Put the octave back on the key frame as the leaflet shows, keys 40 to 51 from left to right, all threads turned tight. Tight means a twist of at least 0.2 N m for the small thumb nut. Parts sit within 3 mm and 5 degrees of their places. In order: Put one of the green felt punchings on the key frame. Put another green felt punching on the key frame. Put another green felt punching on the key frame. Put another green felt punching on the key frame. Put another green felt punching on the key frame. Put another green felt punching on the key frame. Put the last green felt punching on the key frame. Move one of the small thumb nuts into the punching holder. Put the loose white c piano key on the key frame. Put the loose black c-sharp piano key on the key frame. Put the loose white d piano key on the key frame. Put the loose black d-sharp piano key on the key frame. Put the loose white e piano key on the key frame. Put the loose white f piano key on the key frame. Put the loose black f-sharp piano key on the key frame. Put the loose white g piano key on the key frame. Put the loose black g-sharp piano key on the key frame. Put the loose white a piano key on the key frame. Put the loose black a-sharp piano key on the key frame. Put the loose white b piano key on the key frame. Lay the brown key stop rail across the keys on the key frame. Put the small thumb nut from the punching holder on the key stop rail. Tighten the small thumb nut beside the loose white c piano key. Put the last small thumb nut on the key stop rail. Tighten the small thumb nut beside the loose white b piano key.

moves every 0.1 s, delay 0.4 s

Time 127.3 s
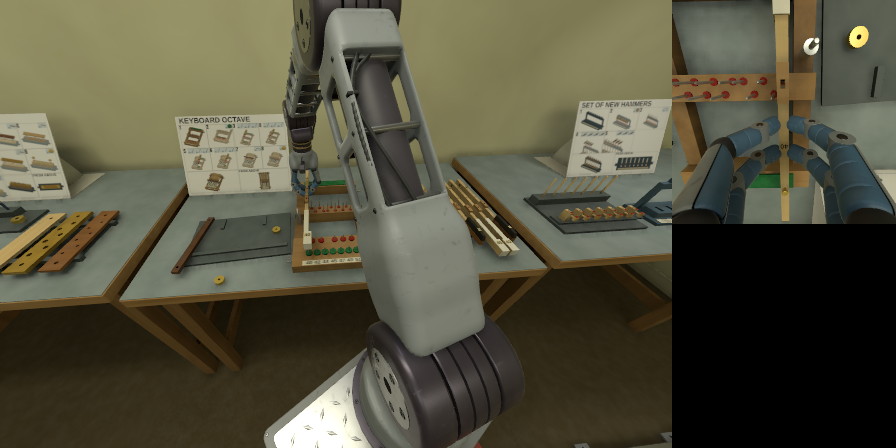C542 R475613419500600500400500491004t518490645i518510646m482510645r482489645e504502344 E465543

R500512500
R500513500t500516492i500475486m500477488r500522488
R500511500t500506498i500491497m500492497r500508497
R500508500t500499500i500500501m500500501r500500501
Ri500501500m500501500r500499500
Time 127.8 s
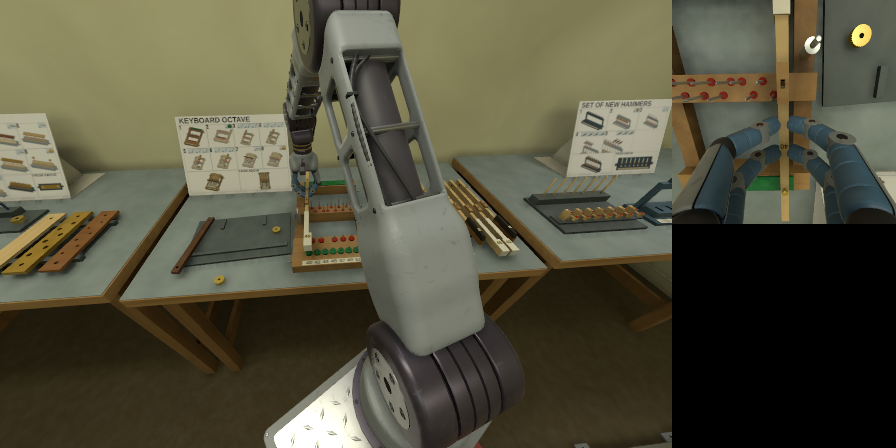C542 R475615419500600500400500491004t518490645i518510646m482510645r482489645e503503344 E465543

Rt500499499
Ri500500499m500501499r500500499
Rt500498499i500502499m500502499r500498499
Rt500497500i500503499m500503499r500497499
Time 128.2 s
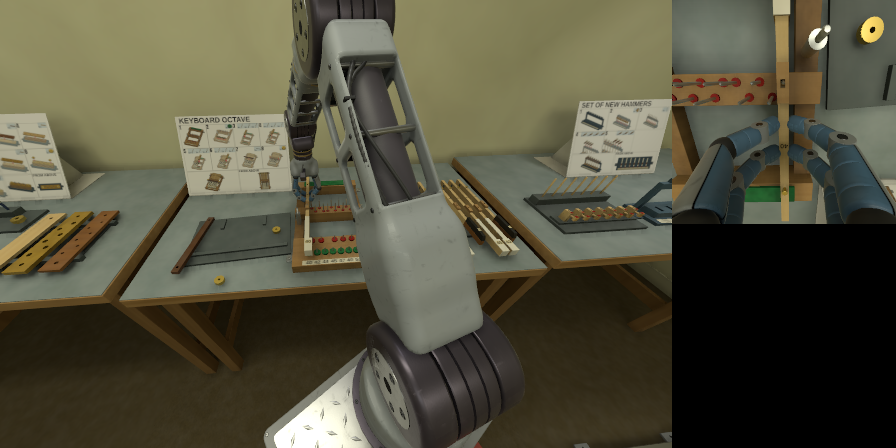C542 R475620419500600500400500491007t518489646i518511646m482511646r482488646e503505346 E465543

Rt500497500i500503500m500503500r500497500
Rt500498501i500503501
Rt500498501m500502501r500498501
Ri500502501m500502501r500498501
Rm500502501
